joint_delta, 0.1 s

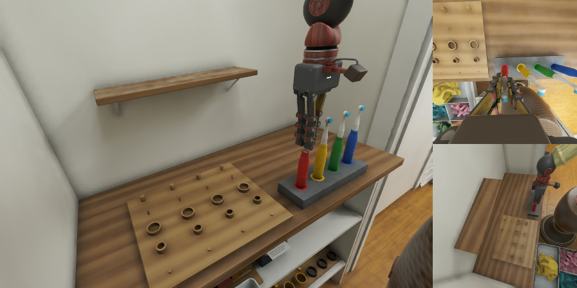R joints -7 -12 28 112 0 52 17, 437 52 184, -1 0 -100, -18 -98 0, 11. Torso joints 183. Base. Camera 220 510 432, 70 -54 -47, -64 -76 -7

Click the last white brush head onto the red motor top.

R499503504501500493501489 B500500500
